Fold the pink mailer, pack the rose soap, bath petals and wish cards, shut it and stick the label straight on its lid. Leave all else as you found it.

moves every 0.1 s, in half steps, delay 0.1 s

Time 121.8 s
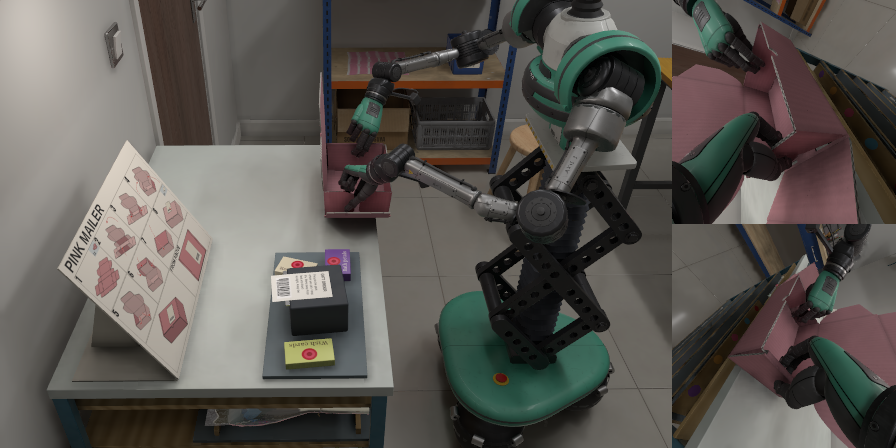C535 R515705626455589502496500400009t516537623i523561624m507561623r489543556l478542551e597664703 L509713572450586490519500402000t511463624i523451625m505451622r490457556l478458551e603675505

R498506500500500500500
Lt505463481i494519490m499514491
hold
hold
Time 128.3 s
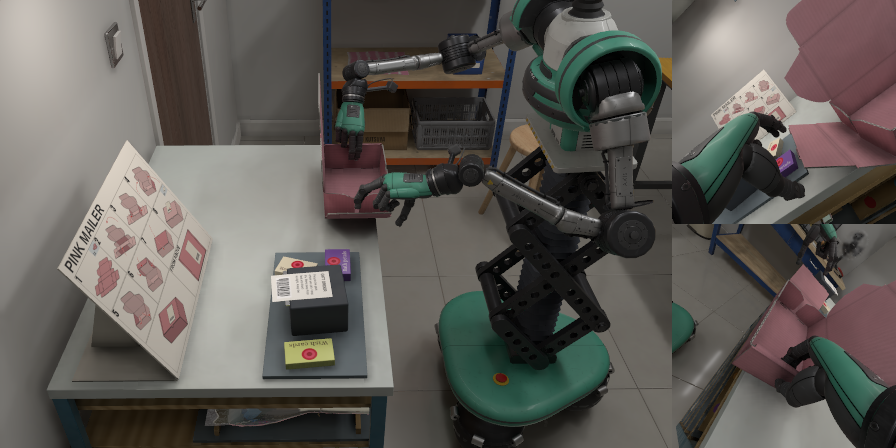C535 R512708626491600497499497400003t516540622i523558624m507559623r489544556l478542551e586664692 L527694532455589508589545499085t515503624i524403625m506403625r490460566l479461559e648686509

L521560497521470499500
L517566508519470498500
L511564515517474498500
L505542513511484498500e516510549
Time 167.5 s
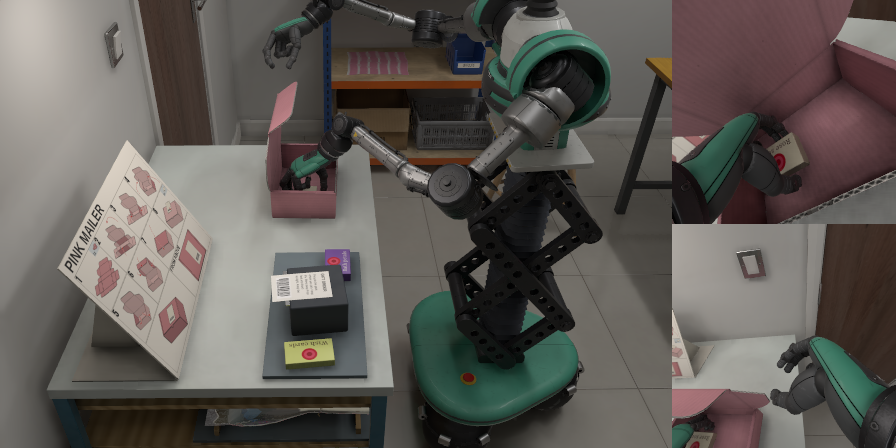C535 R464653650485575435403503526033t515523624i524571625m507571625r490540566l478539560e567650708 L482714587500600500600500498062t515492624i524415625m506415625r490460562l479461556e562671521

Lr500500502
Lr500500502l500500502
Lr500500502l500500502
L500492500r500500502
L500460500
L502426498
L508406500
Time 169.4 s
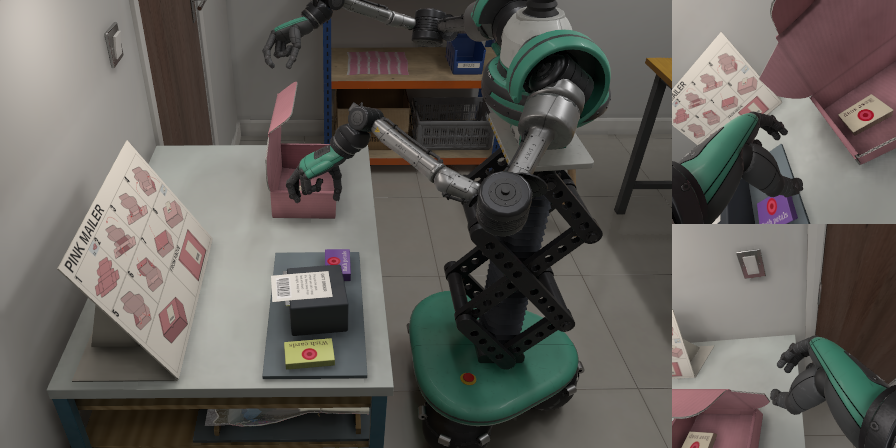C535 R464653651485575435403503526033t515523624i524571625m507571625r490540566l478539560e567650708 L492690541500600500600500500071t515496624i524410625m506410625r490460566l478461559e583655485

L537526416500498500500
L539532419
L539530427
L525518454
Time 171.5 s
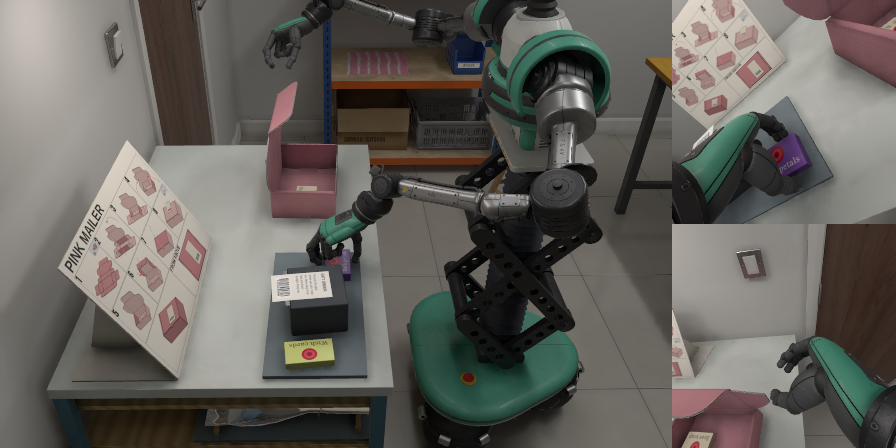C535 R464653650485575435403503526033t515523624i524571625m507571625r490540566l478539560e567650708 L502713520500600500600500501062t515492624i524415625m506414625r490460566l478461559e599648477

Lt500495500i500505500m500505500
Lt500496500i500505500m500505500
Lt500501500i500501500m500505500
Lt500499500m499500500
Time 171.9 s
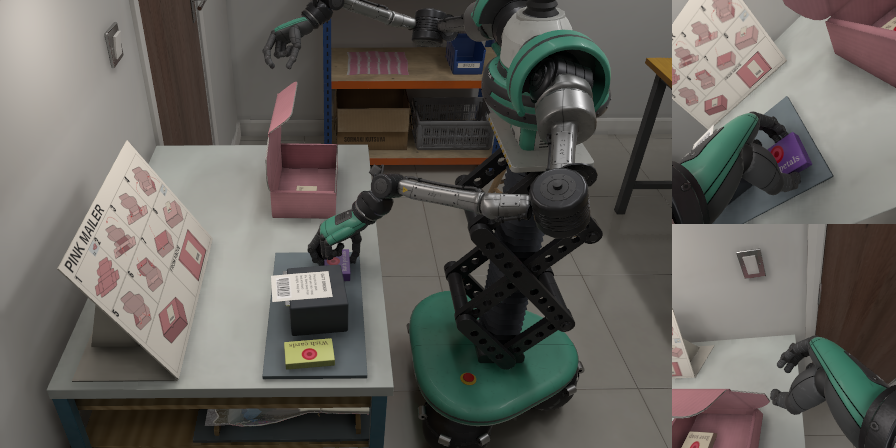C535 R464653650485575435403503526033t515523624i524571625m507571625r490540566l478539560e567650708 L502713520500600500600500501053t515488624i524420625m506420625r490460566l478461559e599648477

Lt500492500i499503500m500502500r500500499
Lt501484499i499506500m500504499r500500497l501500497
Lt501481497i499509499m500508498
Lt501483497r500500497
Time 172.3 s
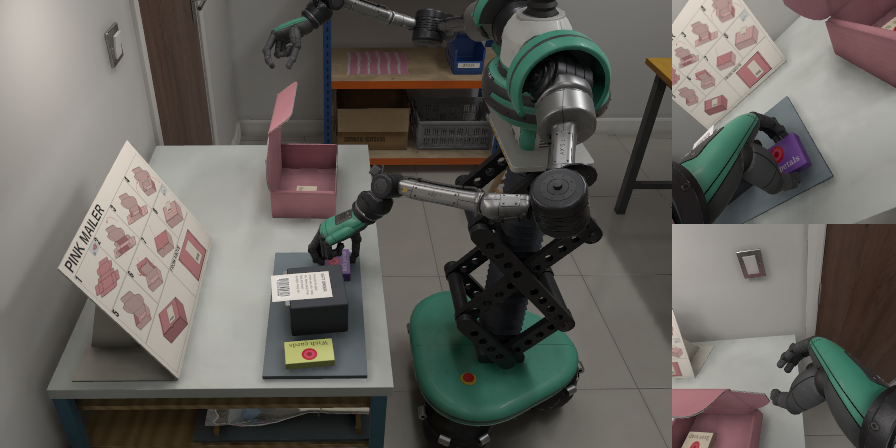C535 R464653650485575435403503526033t515523624i524571625m507571625r490540566l478539560e567650708 L502713520500600500600500501051t515486625i524420625m506420625r490460565l479461559e599648477

Lt501483497i499511498m500510498r500500497l501499497
hold
Lr500500497l500500498
Lt501482497i500509499m500508498r500500497l500500498
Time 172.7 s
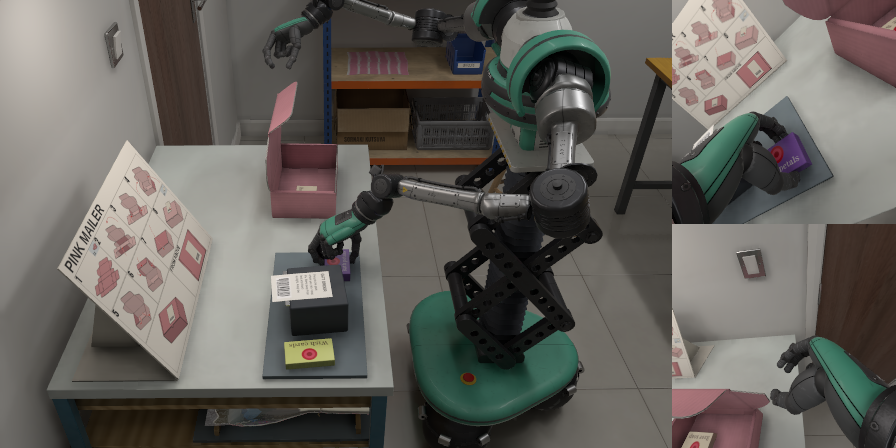C535 R464653650485575435403503526033t515523624i524571625m507571625r490540566l478539560e567650708 L502713520500600500600500501049t515486624i523422625m506422625r490460561l479460555e599648477

L500494500
L500464500
L500430500i499509499r499499498l500499499
L500412502
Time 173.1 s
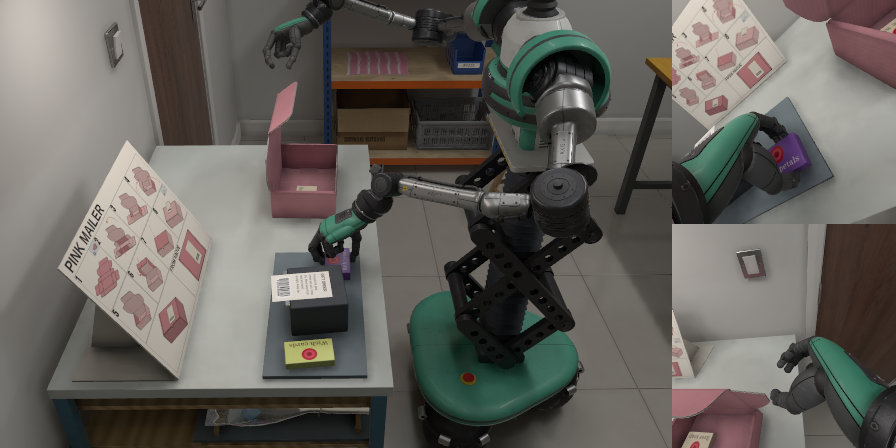C535 R464653650485575435403503526033t515523624i524571625m507571625r490540566l478539560e567650708 L501708520500600500600500501049t515486624i524422625m507422625r491460558l479460553e599645476

L500412510
L494426536r500498499l500499499
L488444563
L484468587e443550532
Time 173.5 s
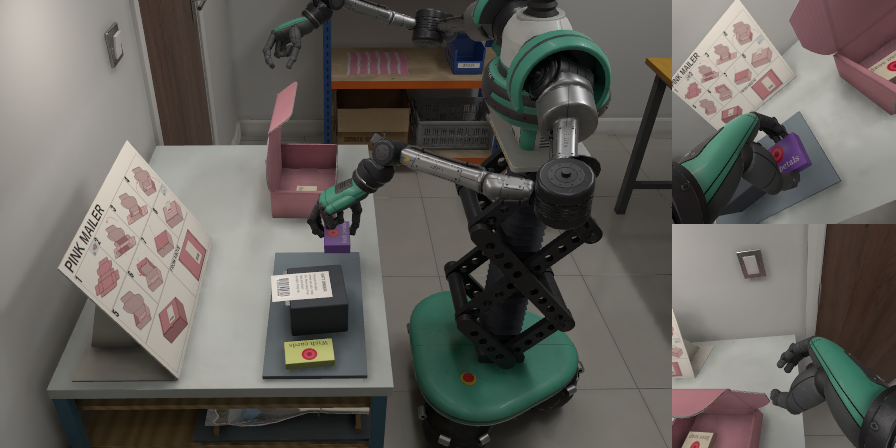C535 R464653650485575435403502526033t515523624i524571625m507571625r490540566l478539560e567650708 L501693522500600500600500501049t515486624i524422625m507422625r490459557l478459552e597643476

L484488599
L482498605
L482500605500502500500
L482500605
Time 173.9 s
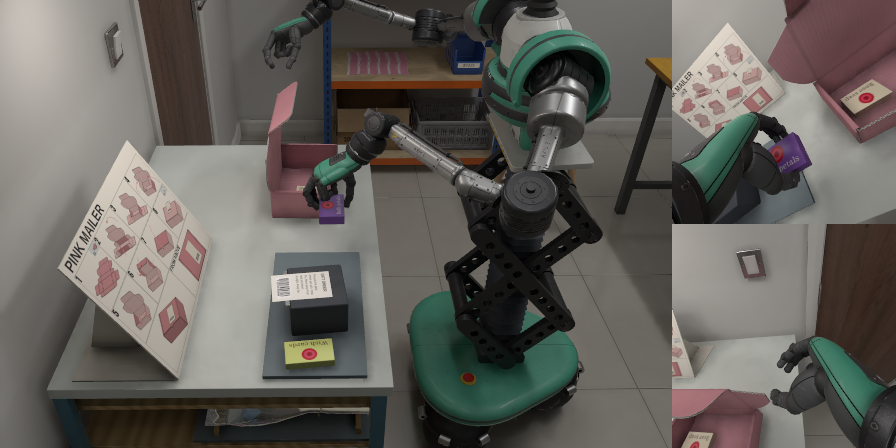C535 R464653650485575435403503526033t515523624i524571625m507571625r490540566l478539560e567649708 L497689544500600500600500501049t515486624i524422625m507422625r490458556l478458551e581657488

L484500605
L484500605500502500500
L482500605
L482500605e442514575
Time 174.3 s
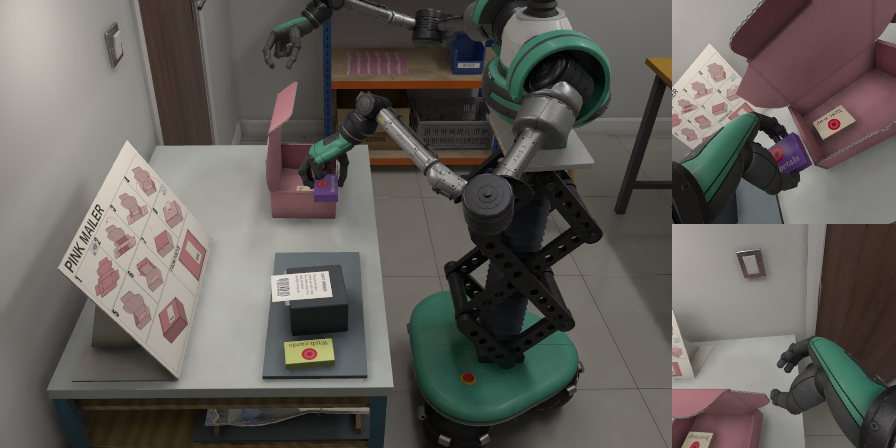C535 R464653650485575435403503526033t515523624i524571625m507571625r490540566l478539560e567649708 L495690563500600500600500500049t515486624i524422625m507422625r490458556l478458551e571663499

L482500605
L483502603
L483504603502502500500
L482506596
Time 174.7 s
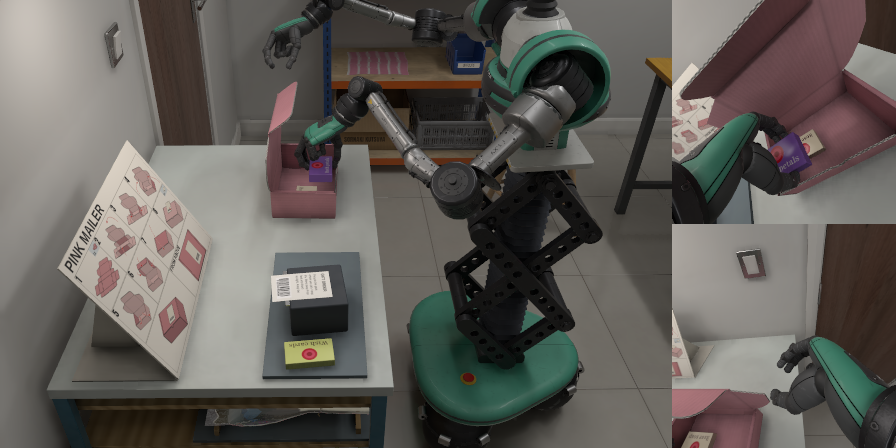C535 R464653650485575435403503526033t515523624i524571625m507571625r490540566l478539560e567650708 L490690588501600500600499499049t515486624i524422625m507422625r490458556l478458551e558666520

L482508588
L481514584500500502500
L480516578
L487512550e487492540
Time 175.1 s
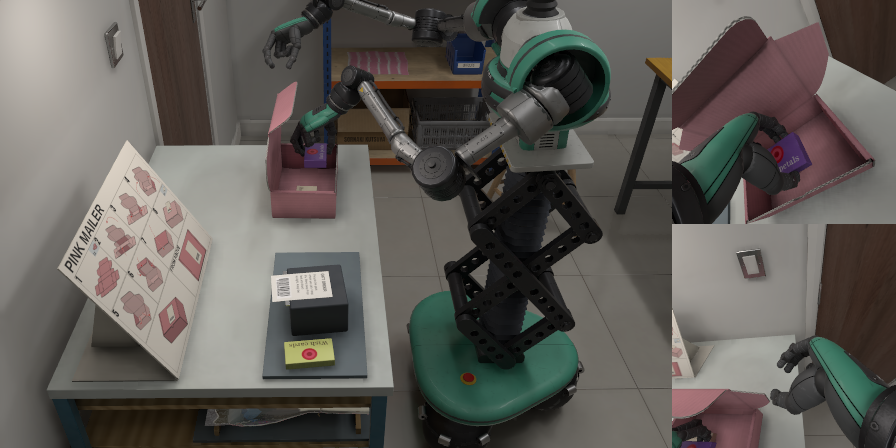C535 R464653651485575435403503526033t515523624i524571625m507571625r490540566l478539560e567649708 L487692604501600500600499499049t515486624i524422625m507422625r490458556l478458551e554666532

hold
hold
hold
hold
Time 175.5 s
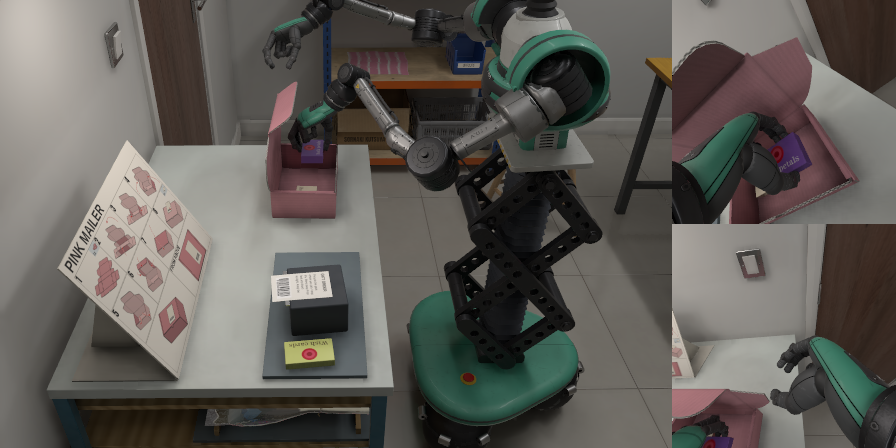C535 R464653651485575435403503526033t515523624i524571625m507571625r490540566l478539560e567650708 L485694611500600500600500498049t515486624i524422625m507422625r490458556l478458551e552665538

hold
L492522500
L484546500
L486562499
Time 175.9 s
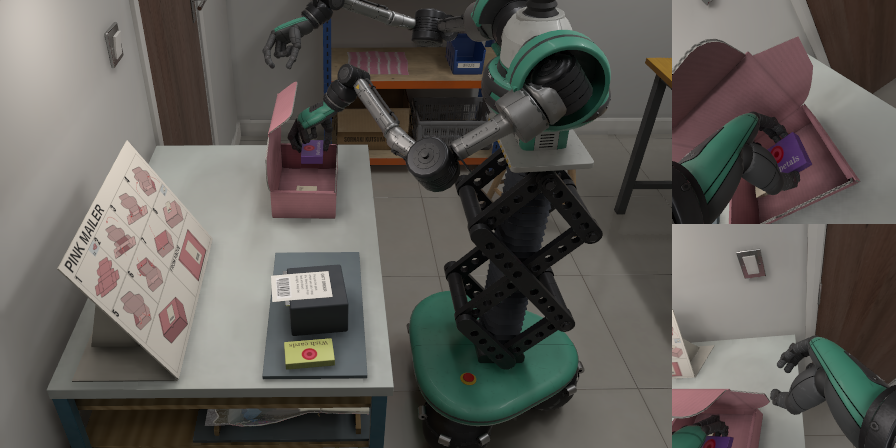C535 R464653651485575435403503526033t515523624i524571625m507571625r490540566l478539560e567650708 L485695611500600500600500498049t515486624i524422625m507422625r490458556l478458551e552665538

L492562500
L496560499
L498556500
L500544500
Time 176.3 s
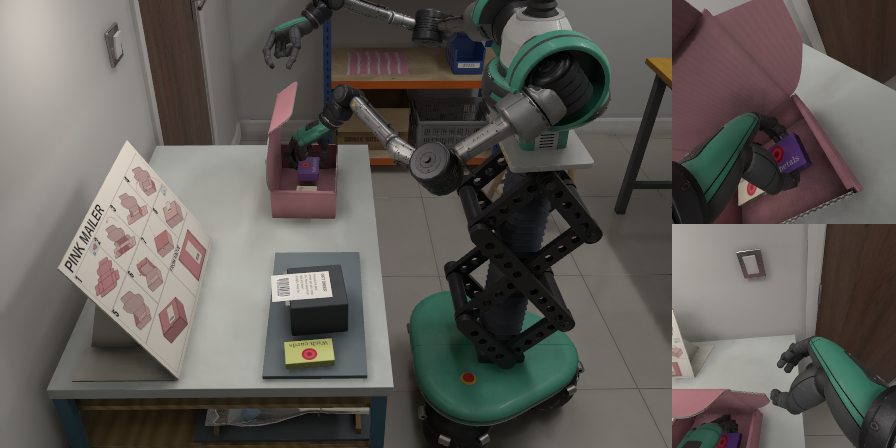C535 R464653650485575435403503526033t515523624i524571625m507571625r490540566l478539560e567650708 L482708610500600500600500498049t515486624i524422625m507422625r490458556l478458551e555668539

L500530500t501486499i499507500m499506499
L500514500t500495500i500502500m500502500
Lt500501500i500499500m500499500
Lt500501500
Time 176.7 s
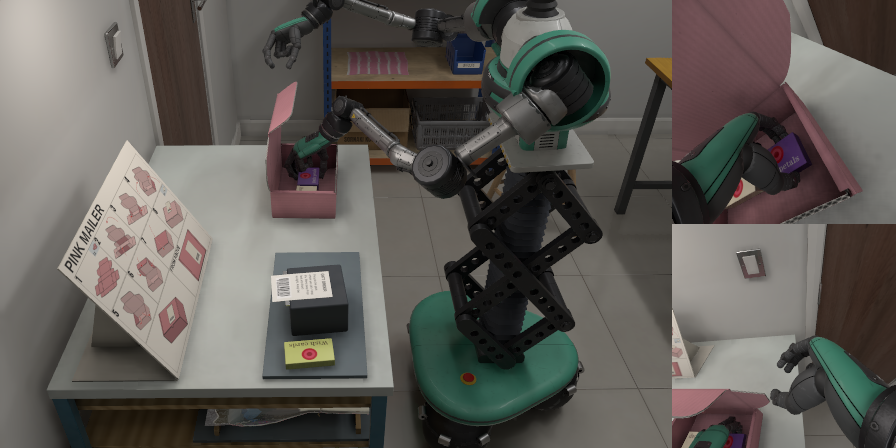C535 R464653651485575435403503526033t515523624i524571625m507571625r490540566l478539560e567650708 L482714611500600500600500498050t515487624i524421626m506421625r490458556l478458551e556670539

Lt500501500i500498500m500498500
Lt500502500i500498500m500498500
Lt500505500i500495500m500495500r500501501l500501501
Lt500505500i500494500m500494500r500503503l500500503
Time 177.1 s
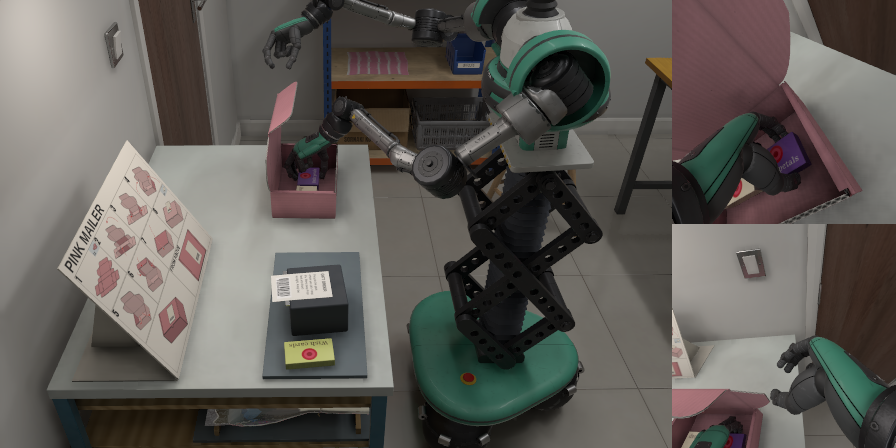C535 R464653651485575435403503526033t515523624i524571625m507571625r490540566l478539560e567650708 L482715611500600500600500498055t515489624i524419625m506419625r490458556l478458551e556670539

Li500496500r500501506l500501503
Lt500501500r500501505l501502506
hold
Lr500500502l500500503
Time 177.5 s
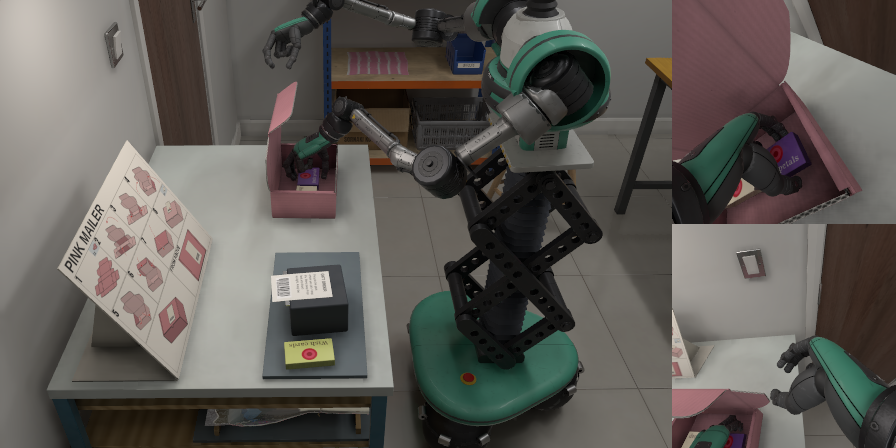C535 R464653651485575435403503526033t515523624i524571625m507571625r490540566l478539560e567650708 L482715611500600500600500498065t515493624i524414625m507413625r490460562l478461556e556670539

Lr500500502l500500502
Lr500500502
Lr500500502
L500494500r500500502
L500462500
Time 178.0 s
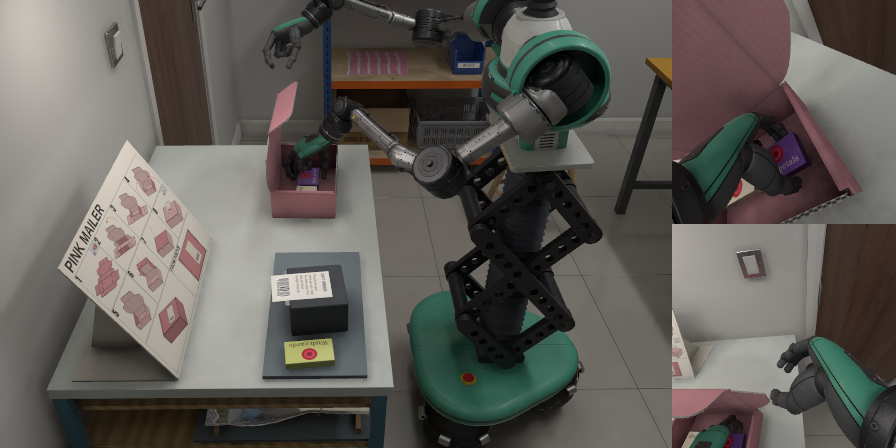C535 R464653651485575435403503526033t515523624i524571625m507571625r490540566l478539560e567650708 L482715610500600500600500498065t515493624i524414625m507413625r490460565l478461559e556670539

L502426500e483476492
L508408502e479470491
L515410497t500501500i500499500m500499500
L523422479
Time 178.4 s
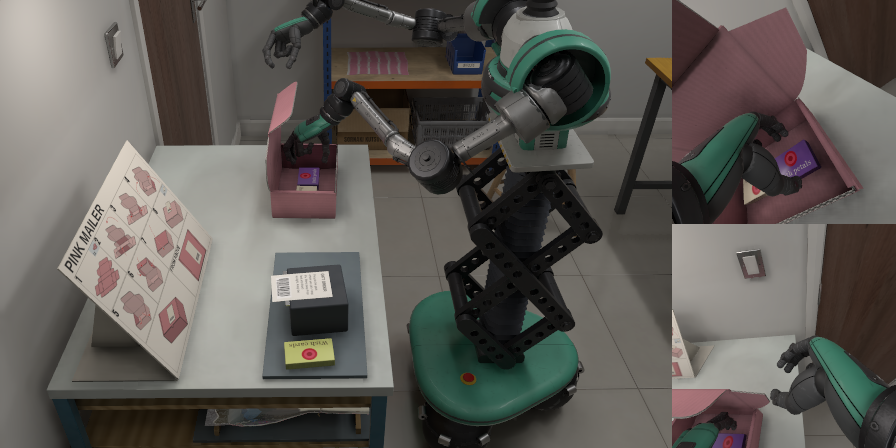C535 R464653651485575435403503526033t515523624i524571625m507571625r490540566l478539560e567649708 L483700611500600500600500498065t515493624i524414625m507413625r490460566l478461559e554667538

L524436456t500503500i500497500m500497500
L519460424
L508480399500498498500i500497500
L503492386t500503500i500497500m500497500
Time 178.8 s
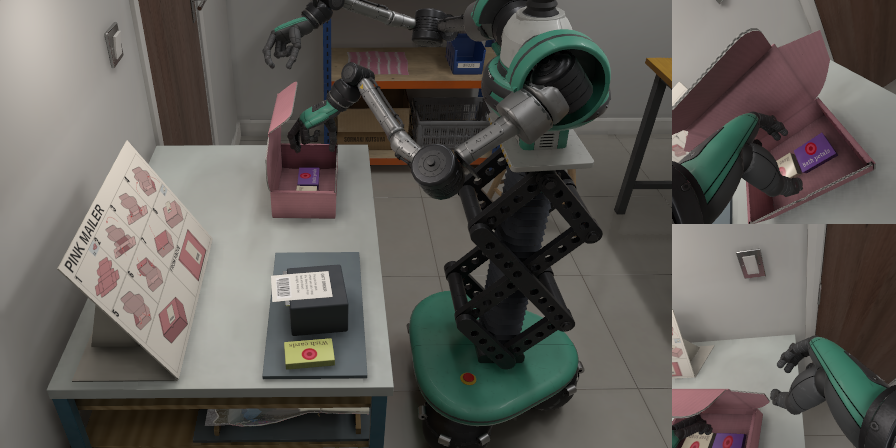C535 R464653651485575435403503525033t515523624i524571625m507571625r490540566l478539560e567649708 L487689600499600500600501499070t515496624i524411626m507410625r490460566l478461559e554665530

L503496386498498498500e534494413
L503494388498498500500t500504500i500496500m500496500e536488416
L502494390500496500500e541486419
L503494388t500505500i500496500m500496500
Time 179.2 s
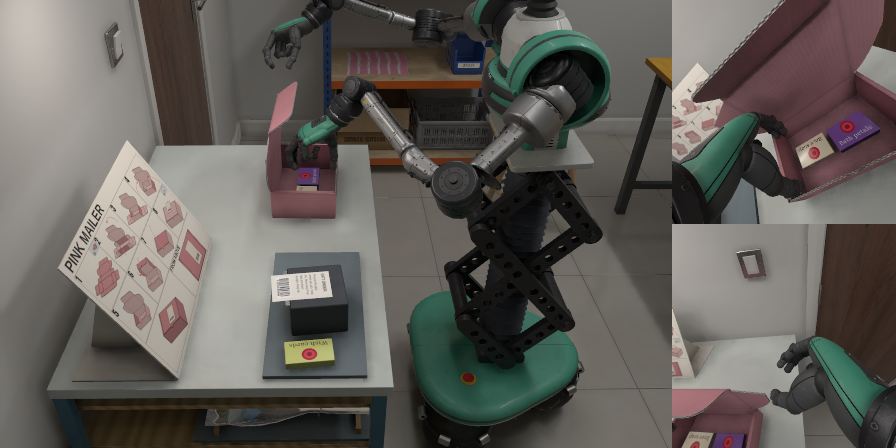C535 R464653650485575435403503525033t515523624i524571625m507571625r490540566l478539560e567650708 L488688576500600500600500500078t515499624i524407626m507407625r490460566l478461559e561664512

L503492388t500503500
L501492387498498500500t500504500i500496500m500496500
L503494388
L503494388500498498500t500504500i500496500m500495500
